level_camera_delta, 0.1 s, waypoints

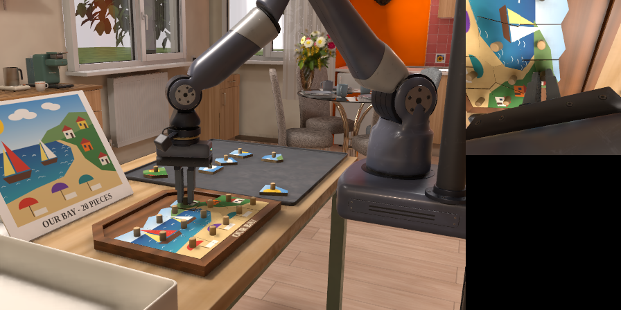R -102 336 969, 0 100 0, -99 0 12, 11. Base. Camera 376, 0 24 97, 100 0 0

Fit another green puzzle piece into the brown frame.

R500502498501501499489 B500500500
